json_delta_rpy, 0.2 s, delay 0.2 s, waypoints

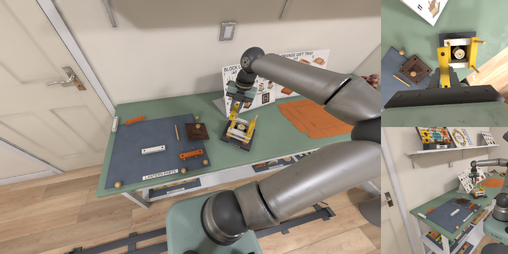R 411 -177 186, 0 0 -100, -64 -77 0, 21. Base. Camera 8 133 588, 64 -15 -75, -22 -98 0

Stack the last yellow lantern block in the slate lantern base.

{"arm": {"position": {"x": 0.9, "y": -21.7, "z": -10.9}, "rotation": {"roll": 0.0, "pitch": 0.0, "yaw": -1.5}, "grip": 0.00}}
